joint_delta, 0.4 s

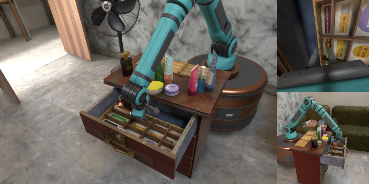R joints -5 38 95 -9 69 74, 810 38 522, -37 -19 -91, 81 41 -41, 27. Camera 1217 555 1152, -47 -65 -59, -77 63 -8

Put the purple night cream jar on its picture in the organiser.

R499498494501509499500
